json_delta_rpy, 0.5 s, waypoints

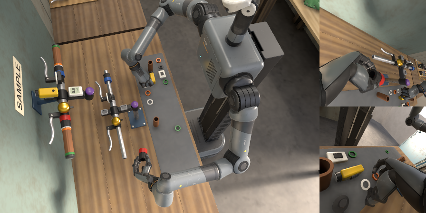R 382 -199 893, 0 0 -100, -50 87 0, 28, tips 17 16 107, 27 77 109, 6 44 75, -13 40 66. L 502 293 1070, -23 -93 -28, -80 2 60, 29, tips 17 -24 123, 26 -69 124, 6 -69 124, -14 -43 56. Base. Camera 521 539 2210, -13 -39 -91, -97 25 3

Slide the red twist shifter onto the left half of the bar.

{"right": {"position": {"x": 0.3, "y": -0.1, "z": -0.1}, "thumb": {"thumb_x": 0.0, "thumb_y": -0.2, "thumb_z": 0.0}, "index": {"index_x": 0.0, "index_y": 0.2, "index_z": 0.0}, "middle": {"middle_x": 0.0, "middle_y": 0.0, "middle_z": 0.1}, "ring": {"ring_x": -0.2, "ring_y": 0.0, "ring_z": 0.1}}, "left": {"position": {"x": 75.5, "y": 25.3, "z": -44.9}, "rotation": {"roll": -16.8, "pitch": -4.2, "yaw": 13.4}, "grip": 0.14, "thumb": {"thumb_x": 2.9, "thumb_y": -24.5, "thumb_z": -7.7}, "index": {"index_x": -1.0, "index_y": 12.9, "index_z": -3.7}, "middle": {"middle_x": 0.0, "middle_y": 12.9, "middle_z": -4.9}, "ring": {"ring_x": 0.2, "ring_y": -0.1, "ring_z": 0.0}}, "base": {"forward": 0.1, "left": 0.0, "turn_left": 0.0}}
